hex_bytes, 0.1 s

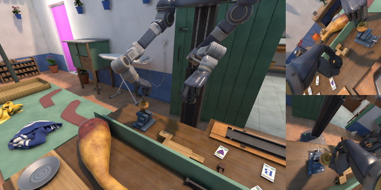R -11 361 658, 0 100 0, 92 0 39, 5, tips 18 32 106, 18 60 108, 6 45 63, -10 43 56, -22 42 51. L 215 322 565, 0 100 0, 84 0 55, 52, tips 15 -13 124, 24 -79 126, 6 -80 125, -10 -43 56, -22 -42 51. Base. Camera 555, -2 46 89, 100 4 0

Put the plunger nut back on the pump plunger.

7FF7FC81F800800800FFF8008008008008008008008008008008008008008008007FB8008018008008009DC800800800800800800800800800800800800800800800800800800
